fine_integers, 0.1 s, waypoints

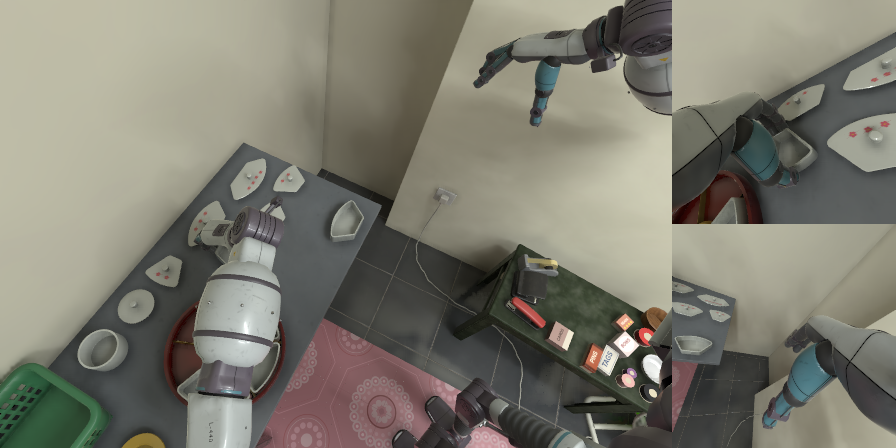R 597 -327 408, 0 0 -100, 100 0 0, 119, tips 21 -14 152, 30 130 154, 6 130 155. L 834 276 41, 0 0 -100, -84 -55 0, 72, tips 21 -12 153, 34 -105 154, 9 -105 154. Base. Camera 396 352 898, 34 -35 -87, -64 -77 7
59679,-32737,40755,22223,22201,21,11900,2128,-1359,15191,2994,12959,15360,574,13026,15451,83412,27552,4076,27640,-14920,44,7229,2107,-1200,15319,3360,-10465,15447,929,-10474,15429,0,0,0

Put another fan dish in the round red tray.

59686,-32735,40759,22209,22216,0,11900,2124,-1353,15192,2996,12954,15362,572,13023,15453,83452,27540,4105,27544,-15061,-53,5821,2200,-2976,15222,3261,-9582,15470,879,-9530,15336,-10,23,-3
